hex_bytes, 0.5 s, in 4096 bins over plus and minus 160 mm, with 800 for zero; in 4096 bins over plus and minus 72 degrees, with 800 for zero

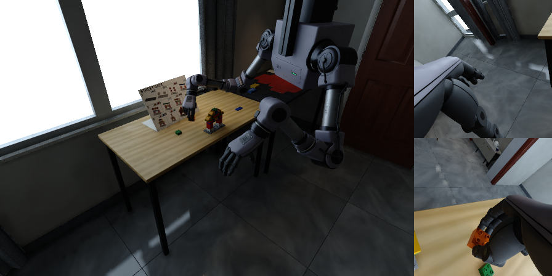R -102 656 1230, -2 100 0, -17 0 -98, 25, tips 14 28 124, 22 67 125, 5 68 125, -12 42 56, -28 39 51. L 101 501 589, 0 100 0, 96 0 29, 96, tips 15 12 123, 26 -105 124, 5 -106 125, -16 -106 122, -40 -102 103. Base. Camera 789, -1 55 83, 100 1 0

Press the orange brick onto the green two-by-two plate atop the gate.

BAD5075CE80580346CE50800800800800800800800800800800800800800800800800800800800800800000800800800800800800800800800800800800800800800800800800
